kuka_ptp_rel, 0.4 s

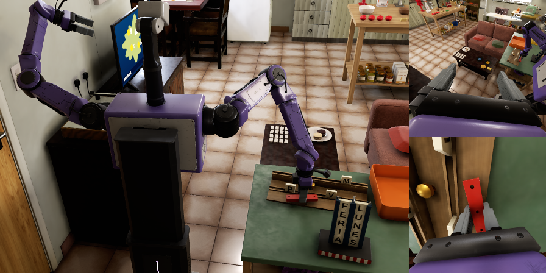R joints 112 31 -53 118 107 -45 133, 148 -561 37, 1 0 -100, -100 -9 -1, 28. L joints 148 71 70 70 117 110 -90, 480 377 652, 37 -82 -43, -93 -34 -13, 94. Torso joints 820. Base. Camera -1214 -348 1148, 85 12 -52, 12 -99 -3

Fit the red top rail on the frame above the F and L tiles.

R: PTP_REL {A1 6.60, A2 -5.15, A3 -13.43, A4 4.63, A5 -8.30, A6 -9.18, A7 8.30}
R: GRIP(1.2)
L: PTP_REL {A1 0.15, A2 -0.16, A3 0.09, A4 0.10, A5 0.01, A6 -0.09, A7 0.33}
SET_torso({t1 -1.1})
